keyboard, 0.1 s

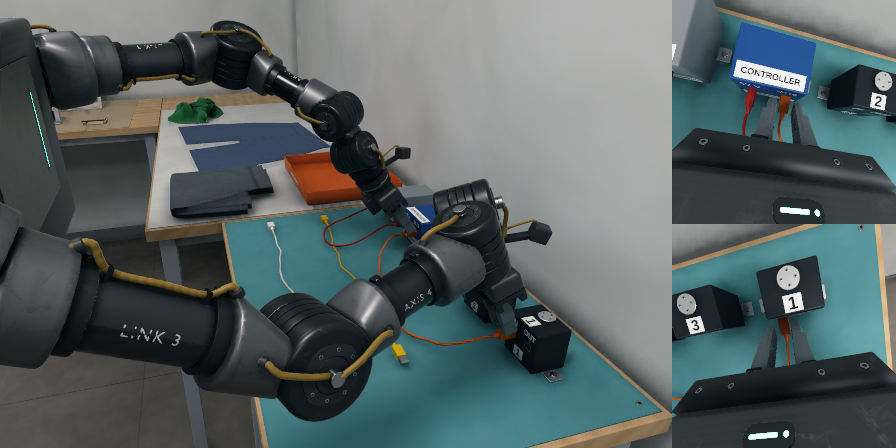R 250 456 622, 39 92 11, 28 0 -96, 22. L 149 461 971, 55 82 16, 28 0 -96, 22. Base. Camera 522, 0 43 90, 100 0 0

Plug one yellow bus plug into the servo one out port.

R> a1 r6 i1 l2 z4 L> a2 r7 s1 z4
